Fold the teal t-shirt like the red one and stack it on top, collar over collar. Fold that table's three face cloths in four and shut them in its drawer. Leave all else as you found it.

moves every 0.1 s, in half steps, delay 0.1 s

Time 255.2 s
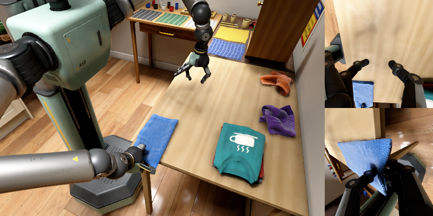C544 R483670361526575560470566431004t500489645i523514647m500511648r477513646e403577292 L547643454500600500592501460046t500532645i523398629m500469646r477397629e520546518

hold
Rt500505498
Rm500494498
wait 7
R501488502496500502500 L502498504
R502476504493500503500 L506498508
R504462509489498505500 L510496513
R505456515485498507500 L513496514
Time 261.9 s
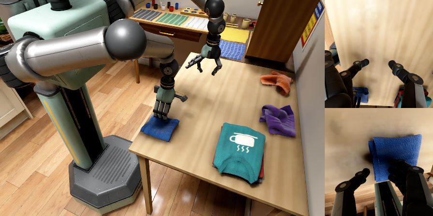C544 R506660412494599487455486412044t500469645i523530647m500530647r477530647e479551366 L561640466500600500592500460046t500532645i523398629m500469646r477397629e518546522

R500456487506526495500m500501500 L457490445e507486473
R499468489505530496500 L469492461
R499478489503532497500 L481496478
R499484483501532497500 L488498488
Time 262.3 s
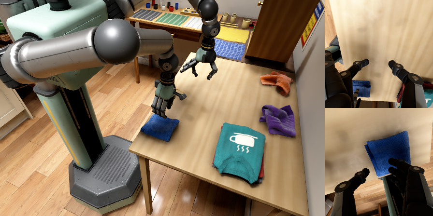C544 R507652409496600493437492423045t500468645i523531647m500531647r477531647e476548358 L554638455500600500592500460046t500532645i523398629m500469646r477397629e520544517

R496488477499532498500 L491496489
R495488474499534498500 L489496485
R492486468501532497500 L487496486
R492486464502532499500 L488496488
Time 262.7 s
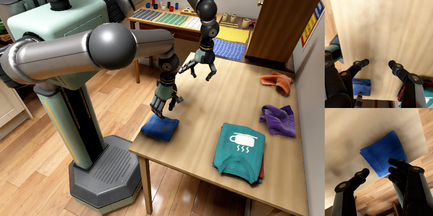C544 R507649404496600494420493441045t500468645i523531647m500531647r477531647e474548352 L552638453499600500592501460046t500532645i523398629m500469646r477397629e520544515

R492486459502532499500 L490496487
R492486458501532497500e478484466 L490496487
R492486453501534497500e473472470 L488496488
R491486451501534497500e473480464 L488496488
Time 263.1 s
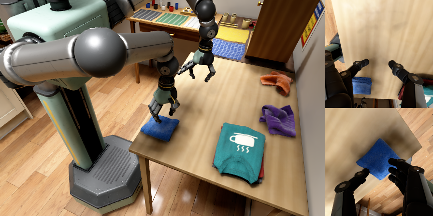C544 R505647396497600496408496462045t500468645i523531647m500531647r477531647e470546343 L550638450499600500592501460046t500532645i523398629m500469646r477397629e521543514

R488484446501532497500 L488496488
R489486441500532500500 L490496487
R490486439500532500500 L490496487
R490484439501534497500 L490498487
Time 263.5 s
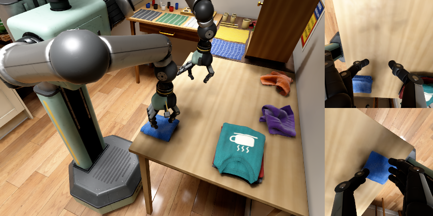C544 R504644384497600498401497486045t500468645i523531647m500531647r477531647e463543334 L548637448500600500592500460046t500532645i523398629m500469646r477397629e521543512

R489484437501534497500 L488498488
R488484435501532497500 L488496488
R489484432499532498500 L488496488
R488484431500534500500 L488496488
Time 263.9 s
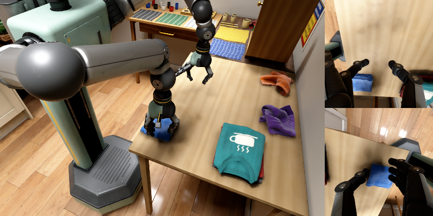C544 R502641370499600499401499511045t500468645i523531647m500531647r477531647e454543323 L546637445500600500592500460046t500532645i523398629m500469646r477397629e521543511

R488486431502532499500e456490465 L490496487
R489486432501530497500e453476475 L491498489
R489486448499524498500e466482483 L490498492
R493490466500518500500e479494488 L491498495
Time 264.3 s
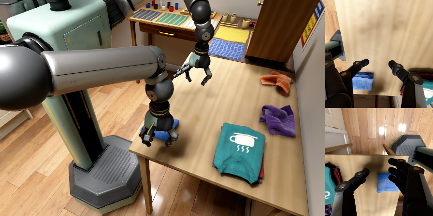C544 R500638355500600500406500534045t500468645i523531647m500531647r477531647e444541315 L545637442500600500592501460046t500532645i523398629m500469646r477397629e522542509

R496494482500510500500
hold
hold
hold
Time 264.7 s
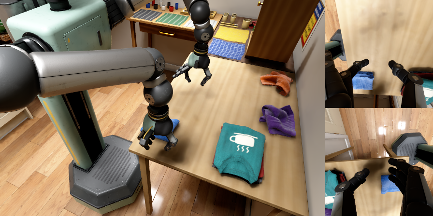C544 R499637352500600500408500540045t500468645i523531647m500531647r477531647e441540313 L544637442500600500592501460046t500532645i523398629m500469646r477397629e522542508

hold
hold
B500503500
B502512501
B504525501
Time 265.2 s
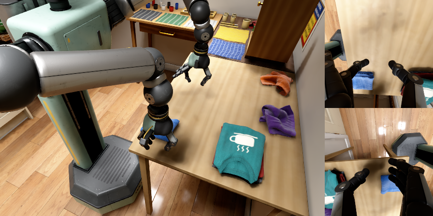C544 R499637352500600500408500540045t500468645i523531647m500531647r477531647e441540313 L544637442500600500592501460046t500532645i523398629m500469646r477397629e522542509

B506538501
L505502511 B507548501
B508556502
B509560502
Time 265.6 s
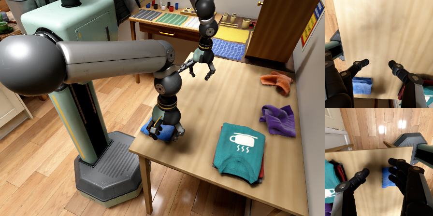C544 R508637365500600501408500540045t500468645i523531647m500531647r477531647e450540326 L552637455500600500592501460046t500532645i523398629m500469646r477397629e530542522

B510562502
B509559502
B508555502
B507547502
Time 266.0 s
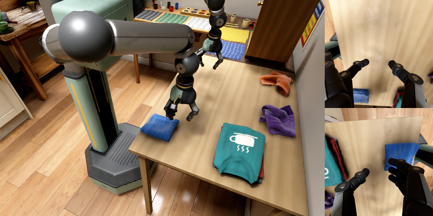C544 R523637388500600500408500539045t500468645i523531647m500531647r477531647e465540349 L567637479499600500592501461046t500532645i523398629m500469646r477397629e544542545

B506538501
B504527501
B502513500
B504505500
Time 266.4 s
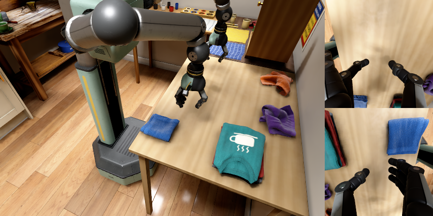C544 R533637404499600500408500539045t500468645i523531647m500531647r477531647e475540364 L577637495499600500592501461046t500532645i523398629m500469646r477397629e553542560

B513505500
B525511500
B535517500
B543521500
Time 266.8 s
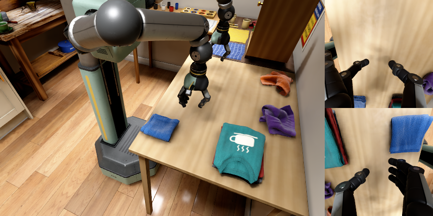C544 R537636403501600501408500539045t500468645i523531647m500531647r477531647e481540364 L581636494500600500592500461046t500532645i523398629m500469646r477397629e560542561

B546522500
B543520500
B537517500
B528513499
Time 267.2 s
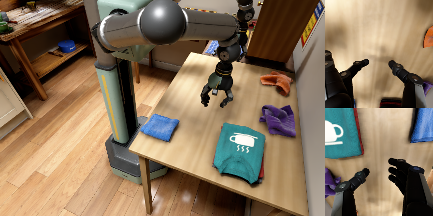C544 R561637405499600500408499539045t500468645i523531647m500531647r477531647e503540365 L605637496499600500592501461046t500532645i523398629m500469646r477397629e581542561

B517508499
hold
hold
hold
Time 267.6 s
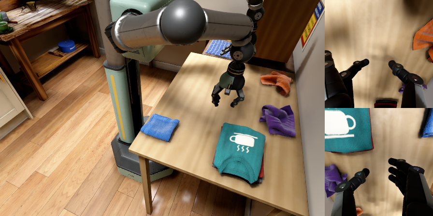C544 R570637405499600500408499539045t500468645i523531647m500531647r477531647e511540365 L614637496499600500592501461046t500532645i523398629m500469646r477397629e590542562

hold
hold
hold
hold
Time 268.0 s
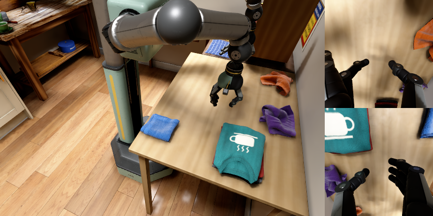C544 R569637405500600500408500539045t500468645i523531647m500531647r477531647e511540365 L612637495500600500592500461046t500532645i523398629m500469646r477397629e590542561

hold
hold
hold
L509500485498492501500t500497500m500503500
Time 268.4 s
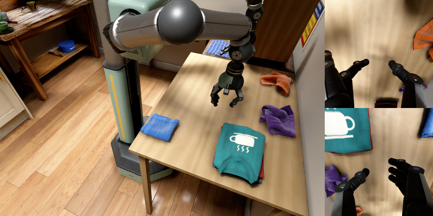C544 R569637405500600500408500539045t500468645i523531647m500531647r477531647e511540365 L613637495500600500592500461046t500532645i523398629m500469646r477397629e590542562

L520500467495484502500t500498500
L528498450492478501500t500491498i500503503m500513497r500502502
L533498437487472501500t500498500i500500499m500502500r500501500
L536500434487470501500t500494499i500501501m500507499r500501501
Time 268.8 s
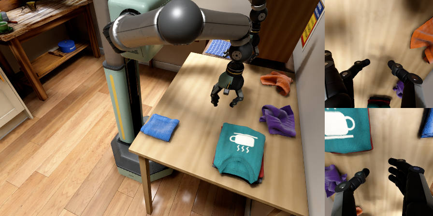C544 R569637405500600500408500539045t500468645i523531647m500531647r477531647e511540365 L617637489499600497596500471039t500530645i523398630m500473646r477397629e591543557

L538500437488470503500t500501501i500499499m500496502r500499499
L538500437488468503500i500497497m500497501r500497497
L535500441487468501500i500497497r500498498
L532500440487470501500r500498498
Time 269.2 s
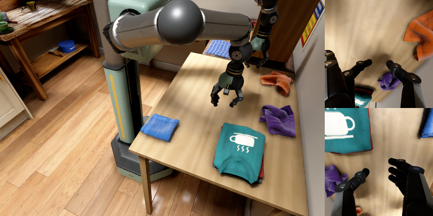C544 R569637405500600500408500539045t500468645i523531647m500531647r477531647e511540365 L626637475498599488600501494035t500527645i523399631m500475647r477399631e595547548

L533500442488470503500i500497497r500497497
L532500444488470503500e506516460
L532502444487470501500e506518460
L533504442488470503500e507524451
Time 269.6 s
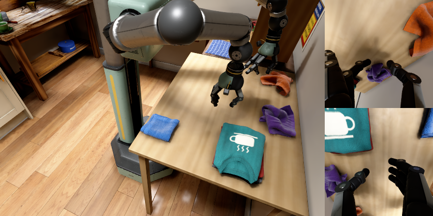C544 R569637405500600500408500539045t500468645i523531647m500531647r477531647e511540365 L633637461500598479598504517037t500528645i523400631m500473647r477399631e596551540

L535510436486470508500e506530445
L535516436486470508500
L535518436486470508500
L532522440486472508500
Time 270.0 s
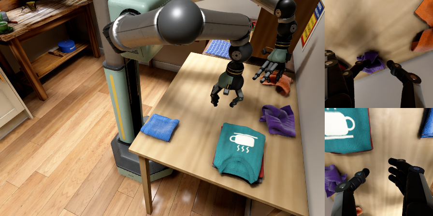C544 R569637405500600500408500539045t500468645i523531647m500531647r477531647e511540365 L642640448501595470592511538037t500528645i523400631m500473647r477399631e597557529

L533528442486472508500
L532532444486470508500
L529532448488472507500
L522528460490478507500
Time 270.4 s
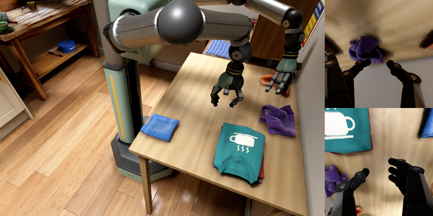C544 R569637404500600500408500539045t500468645i523531647m500531647r477531647e511540365 L649646434502592461580522556037t500528645i523400631m500473647r477399631e597566517

L512518473493484503500
L506508489496492502500
hold
hold
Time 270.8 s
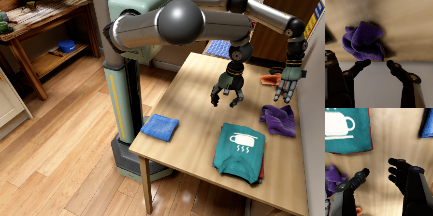C544 R569637404500600500408500539045t500468645i523531647m500531647r477531647e511540365 L653650427503590457572528564037t500528645i523400631m500473647r477399631e595572509

hold
hold
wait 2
L495496502
hold
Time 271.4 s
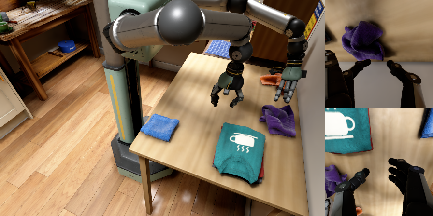C544 R569637404500600500408500539045t500468645i523531647m500531647r477531647e511540365 L654650427503590457572528564037t500528645i523400631m500473647r477399631e595572509

hold
hold
L497502503
L498506501
L499508498
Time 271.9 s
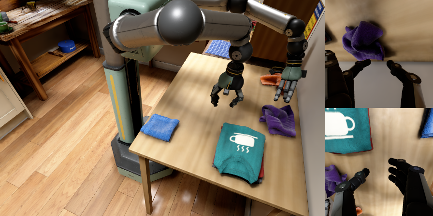C544 R569637404500600500408500539045t500468645i523531647m500531647r477531647e511540365 L653650427503590457572528564037t500528645i523400631m500473647r477399631e595572510

L498508496
L498508496
L499508498
L499508498
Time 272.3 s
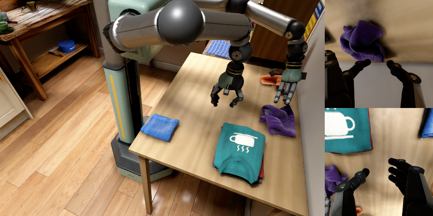C544 R569637404500600500408500539045t500468645i523531647m500531647r477531647e511540365 L654652426503590457572528563037t500528645i523400631m500473647r477399631e594573507

L499508498
L499508498
L498508496
L499508498
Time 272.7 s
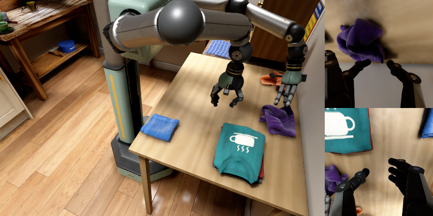C544 R569637404500600500408500539045t500468645i523531647m500531647r477531647e511540365 L654654425503590457572528563037t500528645i523400631m500473647r477399631e593575505

L497508499
L497510499
L499508498
L499508498
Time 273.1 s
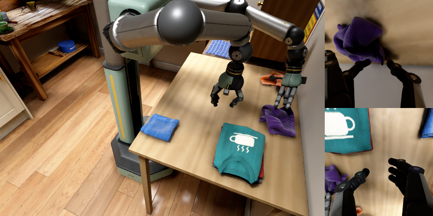C544 R569637404500600500408500539045t500468645i523531647m500531647r477531647e511540365 L655657424503590457572528563037t500528645i523400631m500473647r477399631e592577502

L497508497
L497510499
L497508499
L497508499
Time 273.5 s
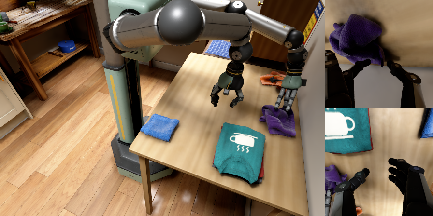C544 R569637404500600500408500539045t500468645i523531647m500531647r477531647e511540365 L656659423503590457572528563037t500528645i523400631m500473647r477399631e590579498

L497508499
L497508499
L498506501
hold
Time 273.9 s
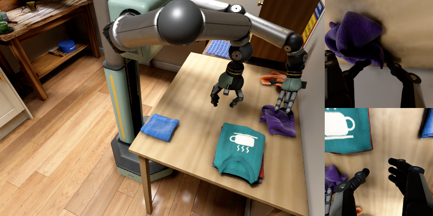C544 R569637404500600500408500539045t500468645i523531647m500531647r477531647e511540365 L656661422503590457572528563037t500528645i523400631m500473647r477399631e588581494

hold
hold
hold
hold
L493496505
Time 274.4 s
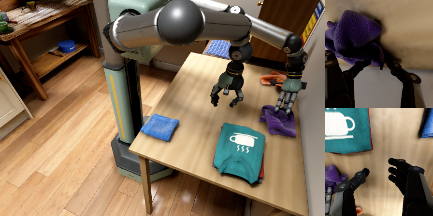C544 R569637404500600500408500539045t500468645i523531647m500531647r477531647e511540365 L656662421503590457572528563037t500528645i523400631m500473647r477399631e588582493

L492496506
hold
hold
hold
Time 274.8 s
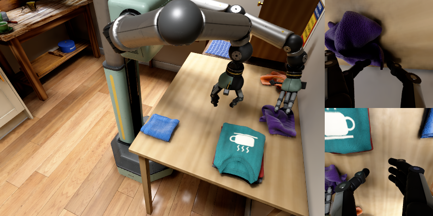C544 R569637404500600500408500539045t500468645i523531647m500531647r477531647e511540365 L656662421503590457572528563037t500528645i523400631m500473647r477399631e588582494

Lt500497500i500498498m500503500r500498498
Lt500495500m500505500
Lt500495500m500505500
Lt500495500i500497497m500505500
Lt500495500m500505500
Lt500495500m500505500
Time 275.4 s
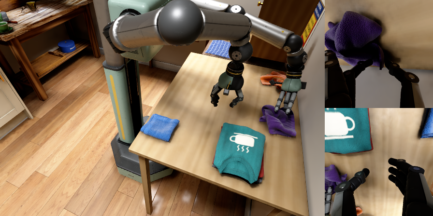C544 R569637404500600500408500539045t500468645i523531647m500531647r477531647e511540365 L656662421503590457572528563026t500523645i523401632m500479647r477400632e588582494

Lt500495500m500505500
Lt500495500m500505500
Lt500495500m500505500
Lt500495500m500505500
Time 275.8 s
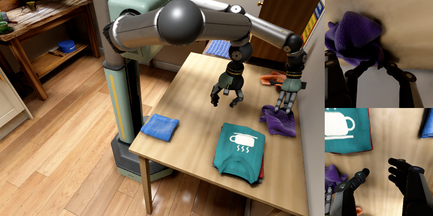C544 R569637404500600500408500539045t500468645i523531647m500531647r477531647e511540365 L656662421503590457572528563016t500518645i523401632m500484647r477400632e588582494

Lt500495500m500505500
Lt500495500m500505500
Lt500495500m500505500
Lt500495500m500505500
